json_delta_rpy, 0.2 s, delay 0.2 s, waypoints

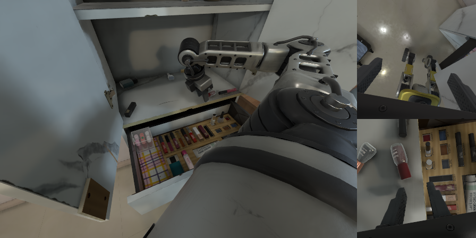R 301 -477 1002, -12 -41 -90, -94 35 -3, 35. L 385 165 1270, 0 -2 -100, 9 -100 2, 110. Base. Head -50 45. Camera 92 -62 1313, 45 -54 -71, -77 -64 0

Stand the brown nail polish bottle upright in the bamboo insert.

{"right": {"position": {"x": 87.6, "y": -73.5, "z": 11.1}, "rotation": {"roll": -12.2, "pitch": 7.4, "yaw": 2.0}}, "left": {"position": {"x": 0.4, "y": 0.2, "z": 0.2}, "rotation": {"roll": 0.6, "pitch": -0.2, "yaw": -0.3}}, "base": {"forward": -0.2, "left": -0.1, "turn_left": 0.0}, "head": {"pan": 0.1, "tilt": 0.0}}
